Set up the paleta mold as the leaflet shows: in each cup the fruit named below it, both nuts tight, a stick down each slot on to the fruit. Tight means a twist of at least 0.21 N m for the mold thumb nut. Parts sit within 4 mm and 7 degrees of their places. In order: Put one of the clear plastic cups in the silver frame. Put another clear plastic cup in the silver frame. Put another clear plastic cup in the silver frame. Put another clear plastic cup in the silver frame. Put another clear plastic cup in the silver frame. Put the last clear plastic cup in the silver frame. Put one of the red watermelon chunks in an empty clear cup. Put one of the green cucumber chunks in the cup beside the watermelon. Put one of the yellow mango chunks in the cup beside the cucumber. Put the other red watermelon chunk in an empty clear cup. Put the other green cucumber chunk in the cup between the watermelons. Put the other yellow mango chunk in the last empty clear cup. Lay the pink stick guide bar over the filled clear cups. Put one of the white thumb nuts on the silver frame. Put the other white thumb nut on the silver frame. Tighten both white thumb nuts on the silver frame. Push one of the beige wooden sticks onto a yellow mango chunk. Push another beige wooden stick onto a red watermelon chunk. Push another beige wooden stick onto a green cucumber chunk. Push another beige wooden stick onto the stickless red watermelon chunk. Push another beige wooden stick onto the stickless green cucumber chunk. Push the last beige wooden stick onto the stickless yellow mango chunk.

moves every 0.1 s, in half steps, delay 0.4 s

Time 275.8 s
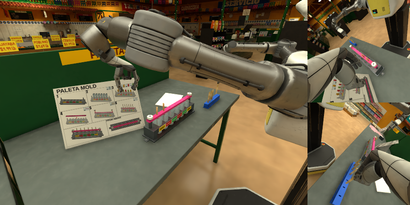C526 R618589516500600500433500426000t517541634i519554635m507548571r489544562e715532510 L470559411500600500414500449041t514478634i525421636m507420635r489457571e500506334

R436484418
R434484419497500504500
R431482421497500504500
R426482425497500504500i501493497
R424482429497500504500
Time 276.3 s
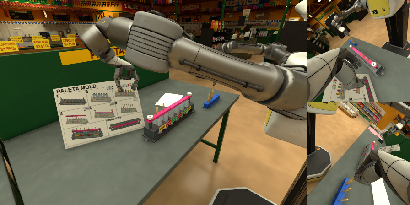C526 R601584494499600499433499426000t517541634i518554635m507548568r489546561e705537515 L469559411500600500414500449041t514478634i525421636m507420635r489457571e500506335

R423484432497500504500
R420484435
R417482439497500504500e389510498
R413482443t503514495e394506493
R411484449
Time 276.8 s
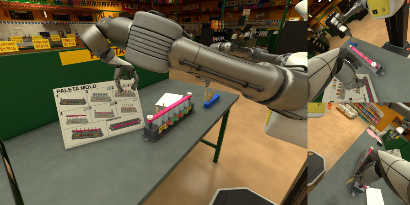C526 R581580473498600497433496426000t517540635i518553635m507549568r489547560e681544521 L469559411500600500414500449041t514478634i525421636m507420635r489457571e500506335

R409484454499500503500
R407482458498500505500
R405484458
R408484459
R409486461497502504500
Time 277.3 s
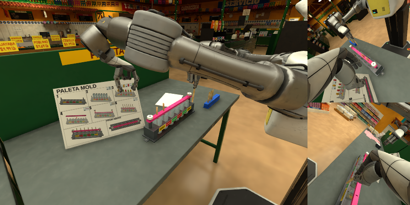C526 R557575458497600495433495426000t517540634i518553635m507549568r489547560e652547520 L469559411500600500414500449041t514478634i525421636m507420635r489457571e500506334

R420492466
R435500473500500504500
R457506481
R477512489
R492508497
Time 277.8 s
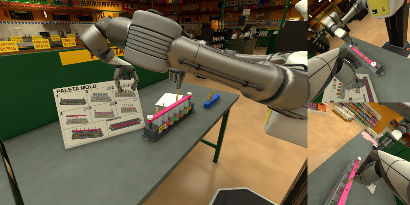C526 R531571447496600493433492426000t517540634i518553635m507549568r489547560e625546511 L469559411500600500414500449041t514478634i525421636m507420635r489457571e500505334

Rt504515495i501494498
R503500501
hold
hold
R503498501
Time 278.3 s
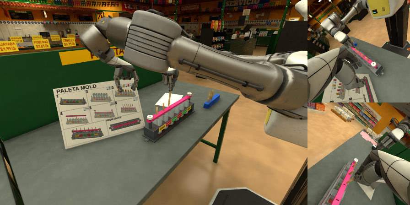C526 R522573443494600494433492426000t517540634i518553635m507549568r489547560e615546506 L469559411500600500414500449041t514478634i525421636m507420635r489457571e500505334

R504498503
R504496504
hold
hold
hold
R505500497500508500500t504514495i501492497
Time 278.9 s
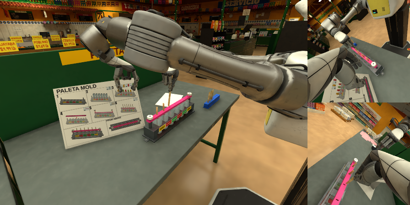C526 R522573444494600494433491426000t517541634i518554635m507549568r489547560e615547506 L469559411500600500414500449041t514478634i525421636m507420635r489457571e500505334

R507502496497514499500t504514495
R510502497497516499500t504514495e510500506
R510502497500514500500t504514495
R507502496500508500500t504514495
R504506500500504500500t504514495
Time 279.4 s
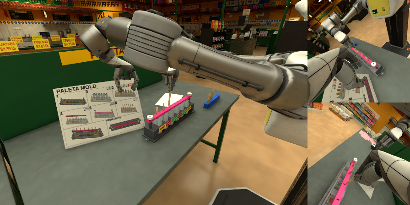C526 R522574444494600494430491429000t517541634i518554635m507549568r489547560e616547506 L469559411500600500414500449041t514478634i525421636m507420635r489457571e500505334

R503508501t504514495
R503508501t504514495
R504506500t504514495
R504504500t504514495
Rt504514495
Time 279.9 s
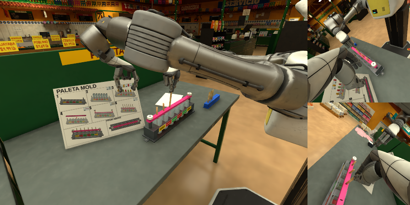C526 R523575443494600494424491435000t517541634i518554635m507549568r489547560e618547507 L469559411500600500414500449041t514478634i525421636m507420635r489457571e500505334

R502500499t504514495
Rt504514495
Rt504514495
Rt504514495
R501508502499500498500t504514495
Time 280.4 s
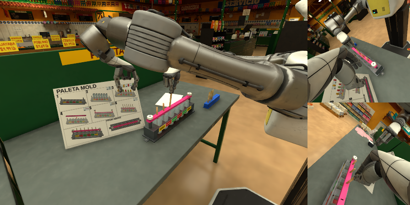C526 R523577443494600494424491435000t517541634i518554635m507549568r489547560e618548507 L469559411500600500414500449041t514478634i525421636m507420635r489457571e500505334

R496520502500500496500t504514495
R494532501501500493500t504514495
R494540501501500493500t504514495
R496546502500500496500t504514495
R500544500
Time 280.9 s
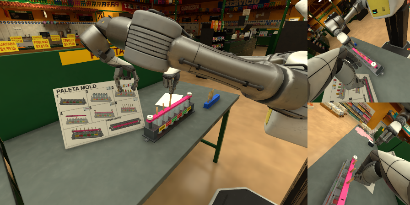C526 R523578443495600493424492435000t517541634i518554635m507549568r489547560e618548507 L469559411500600500414500449041t514478634i525421636m507420635r489457571e500505334

R504534498
R504522500
R504512500
R502506499
R504504498
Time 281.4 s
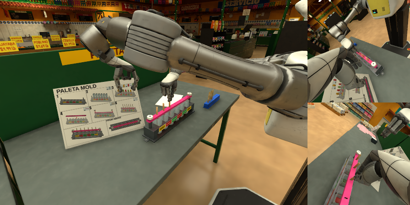C526 R521590444500600493424496435000t517541634i518554635m507549568r489547560e616554505 L469559411500600500414500449041t514478634i525421636m507420635r489457571e500505334

R506504499
R508504498
R507502496
hold
hold
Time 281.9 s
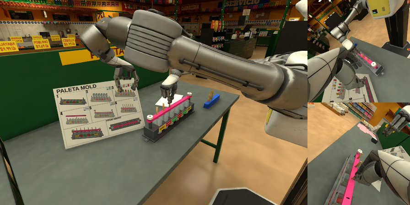C526 R521592443499600494424495435000t517541634i518554635m507549568r489547560e616556505 L469559411500600500414500449041t514478634i525421636m507420635r489457571e500505334

hold
Rt502507498i501496499
Rt500501500i500501500
R506500499t500499500
hold
Rt500500499i500502500
Rt500500499i499503501
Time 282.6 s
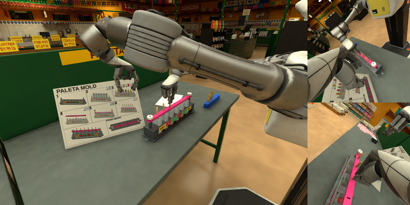C526 R522592443499600494424495435000t517541634i518554635m507549568r489547560e617556505 L469559411500600500414500449041t514478634i525421636m507420635r489457571e500505334

Rt500497500i499508502m500500501r500500501
R503494501t499492500i498514501m500499506r500498505
R502480499t498489500i498516500m500498508r500499505
R504466500i498514500m500498508r500499506
R512452505t499497500i499506499m500500505r500499505
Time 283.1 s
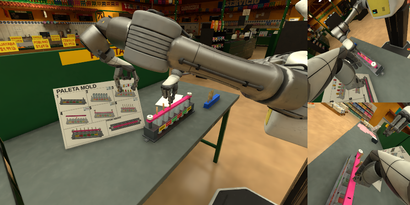C526 R522592443499600494424495435000t516538634i518555635m507549568r489547560e617556505 L469559411500600500414500449041t514478634i525421636m507420635r489457571e500505334

R522446516500498500500i500500499r500498505
R546460537t500502500m500500502r500498504
R571478556500498500500t500503500i500499500m500500502e570486541
R584496568500498500500m500500502
R585504571502496499500
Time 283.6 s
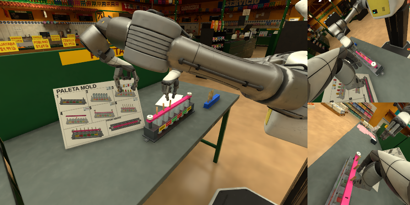C526 R523584444499600494424495435015t515528634i516571636m507547577r489545568e617553506 L469559411500600500414500449041t514478634i525421636m507420635r489457571e500505334

R584508569t500501500
R584508569501496497500
R584510569
R587510570502498499500
R587510570502496499500
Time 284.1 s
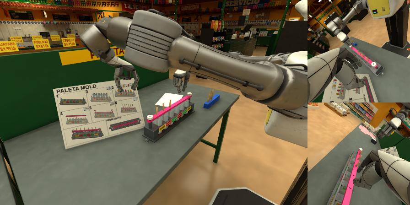C526 R543581460498600495425495434012t515531634i516570636m507547580r489543571e636549516 L469559411500600500414500449041t514478634i525421636m507420635r489457571e500506334

R585510571e590486506
R584510569501496497500e590482501
R584510569
R585510571501498497500
R585510571503498496500
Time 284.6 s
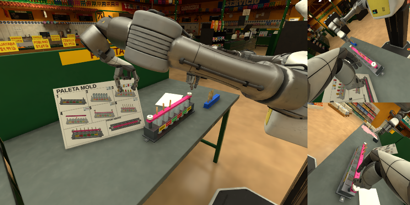C526 R565584479498600496427496431011t515531634i516570636m507547580r489543571e664549522 L469559411500600500414500449041t514478634i525421636m507420635r489457571e500506334

R584510569502496499500
R586510568502496499500
R586508568
R584508569501498497500e554474482
R585510571501496497500e546474481
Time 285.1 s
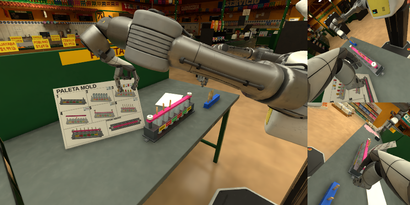C526 R588586498499600497429497430011t515531634i516570636m507547580r489543571e689544520 L470559411500600500414500449041t514478634i525421636m507420635r489457571e500505334

R585510571e542478481
R584512568502498499500e536484482
R584512568504496498500e531480482
R575514559
R561516550
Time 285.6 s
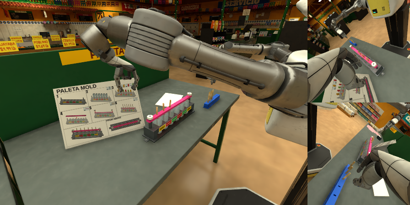C526 R611589517499600498431498428011t515531634i516570636m507547580r489543571e708536514 L470559411500600500414500449041t514478634i525421636m507420635r489457571e500505334

R541520533
R522518518
R510512506
R504502500502498499500
hold
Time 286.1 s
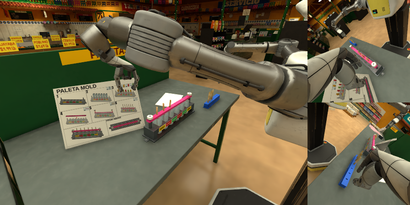C526 R630593533499600499432499426011t515531634i516570636m507547580r489543571e717531509 L470559411500600500414500449041t514478634i525421636m507420635r489457571e500506334

hold
hold
hold
R500498496
R499498494
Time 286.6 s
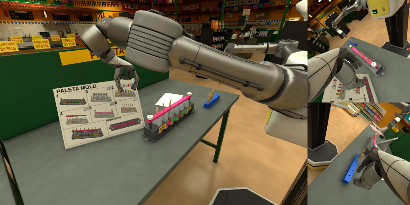C526 R632596535500600500433500426011t515531634i516570636m507547580r489543571e718532508 L470559411500600500414500449041t514478634i525421636m507420635r489457571e500506334

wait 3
R496490493
R488482486
R474480471
R462484456
R452490446
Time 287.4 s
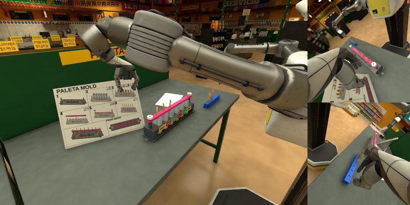C526 R632596535500600500433500426011t515531634i516570636m507547580r489543571e718532508 L470559411500600500414500449041t514478634i525421636m507420635r489457571e500506334

R448496441
R452502446
R461508455
R476512470
R487514484
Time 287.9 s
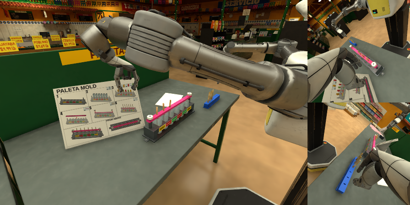C526 R624592526500600500433500426011t515531634i516570636m507547580r489543571e716532510 L470559411500600500414500449041t514478634i525421636m507420635r489457571e500506335

R496510493
hold
hold
hold
R506488504
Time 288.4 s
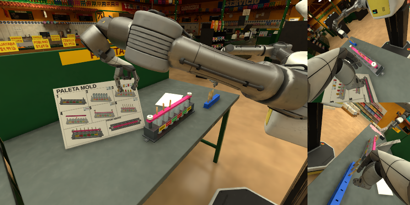C526 R614595516500600500433500426011t515531634i516570636m507547580r489543571e712537512 L470559411500600500414500449041t514478634i525421636m507420635r489457571e500506334

R513478512
R527478527e506478495
R540486540e513478491
R546496546e512494494
R542508544502500499500e509498495
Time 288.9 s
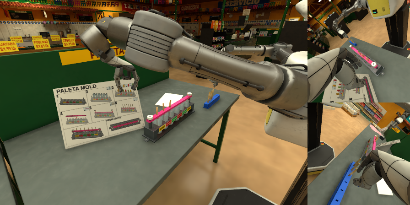C526 R615594517500600500433500426011t515531634i516570636m507547580r489543571e712536512 L469559411500600500414500449041t514478634i525421636m507420635r489457571e500506334

R530516528e504502498
R514516511e498508501
R505510502e494512505
hold
hold
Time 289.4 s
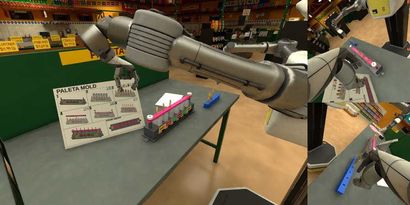C526 R625593528499600500433500426011t515531634i516570636m507547580r489543571e716532509 L470559411500600500414500449041t514478634i525421636m507420635r489457571e500506334

hold
R496488493
R488480486
R477480472
R462486456
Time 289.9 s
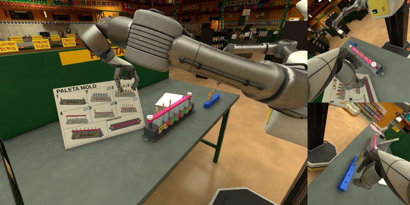C526 R626595529500600500433500426011t515531634i516570636m507547580r489543571e716532509 L470559411500600500414500449041t514478634i525421636m507420635r489457571e500505334

R452492446500502500500
R447498439
R452504446
R464510455
R477514472
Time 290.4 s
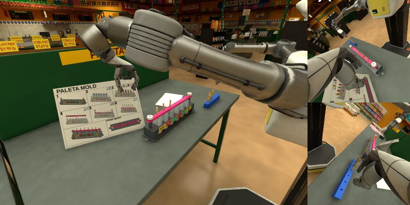C526 R620592522500600501433501426011t515531634i516570636m507547580r489543571e715533510 L470559411500600500414500449041t514478634i525421636m507420635r489457571e500505334

R489514483
R496508493
hold
hold
hold
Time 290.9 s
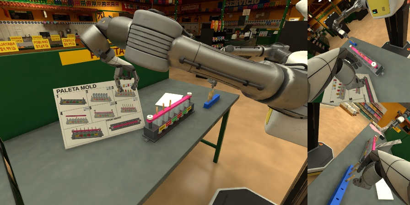C526 R609594510501600500432501426011t515531634i516570636m507547580r489543571e709538513 L469559411500600500414500449041t514478634i525421636m507420635r489457571e500505334

R503508496498498501500t500503500i500496500
R502518495t501505500i501494500
R502526495e493510504
R501528497t501504500i501494500
R502522499t500504500i500495500
R502516499t500504500i500494500
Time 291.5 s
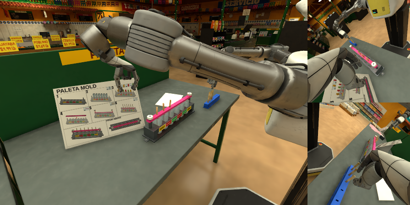C526 R609596510500600500433500426011t515532634i516569636m507547580r489543571e709539514 L470559411500600500414500449041t514478634i525421636m507420635r489457571e500505334

R501508497t501504500i501494500
Rt501504500i501494500
Rt501504500
hold
Rt500505498i500495498
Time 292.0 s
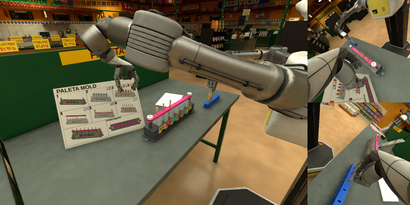C526 R609603510500600499433499426000t517539634i517560636m507547580r489543571e708542514 L470559411500600500414500449041t514478634i525421636m507420635r489457571e500506334

R502496499t501509497i501491497m500500497r500500497
R502486499t501513495i502489496
R502474499t502514495m500500496r500500497
R503464496t501513495m500500497r500500497
R500460496t501512496m500500497r500500497
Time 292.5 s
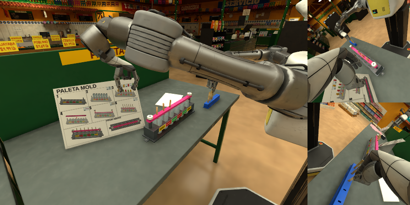C526 R609603509500600499433500426000t517541635i518555636m507547580r489543571e708542514 L470559411500600500414500449041t514478634i525421636m507420635r489457571e500506334

R494460488t501512496i501492497m500500497r500500497
R487462475t501513496m500500497r500501497
R474466453498500501500
R460470430t501513496m500500497r500501497
R452474419499500503500
